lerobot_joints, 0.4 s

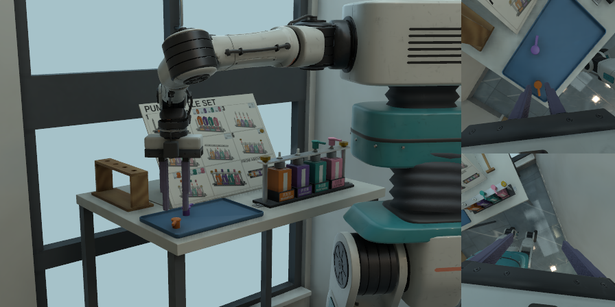R joints 150 47 -111 114 -44 98 -117, 315 -199 421, 0 0 -100, 0 -100 0, 128. L joints 92 125 -115 121 -103 72 -14, 170 529 60, 0 -1 -100, -22 -98 1, 35. Torso joints 389. Base. Camera -1168 563 465, 97 -12 -21, -12 -99 0
{"right_j1.pos": 149.8, "right_j2.pos": 47.1, "right_j3.pos": -110.5, "right_j4.pos": 114.4, "right_j5.pos": -44.4, "right_j6.pos": 97.8, "right_j7.pos": -116.9, "right_grip.pos": 100, "left_j1.pos": 92.4, "left_j2.pos": 125.0, "left_j3.pos": -114.6, "left_j4.pos": 121.3, "left_j5.pos": -103.0, "left_j6.pos": 71.5, "left_j7.pos": -14.0, "left_grip.pos": 27, "t1.pos": 389.0, "forward.pos": 0.0, "left.pos": 0.0, "turn_left.pos": 0.0}

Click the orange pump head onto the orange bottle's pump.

{"right_j1.pos": 149.8, "right_j2.pos": 47.1, "right_j3.pos": -110.5, "right_j4.pos": 114.4, "right_j5.pos": -44.4, "right_j6.pos": 97.8, "right_j7.pos": -116.9, "right_grip.pos": 100, "left_j1.pos": 92.1, "left_j2.pos": 124.0, "left_j3.pos": -116.9, "left_j4.pos": 120.7, "left_j5.pos": -104.7, "left_j6.pos": 69.1, "left_j7.pos": -13.5, "left_grip.pos": 27, "t1.pos": 389.0, "forward.pos": 0.0, "left.pos": 0.0, "turn_left.pos": 0.0}
